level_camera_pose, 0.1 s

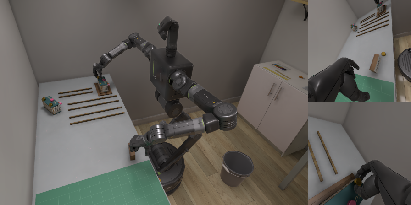R -425 892 1499, 0 100 -1, -80 0 60, 19, tips 14 28 124, 24 60 125, 6 62 125, -10 43 56, -22 42 51. L -27 844 684, 0 100 0, 89 0 -46, 52, tips 15 -1 124, 15 -93 125, 6 -44 74, -9 -40 66, -21 -39 60. Base. Camera 1811, 4 61 80, 100 -6 0
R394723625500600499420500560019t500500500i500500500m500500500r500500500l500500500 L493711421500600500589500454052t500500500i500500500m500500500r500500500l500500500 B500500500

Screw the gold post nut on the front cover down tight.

R394723625500600500427500569004t500509498i499496499m500494498
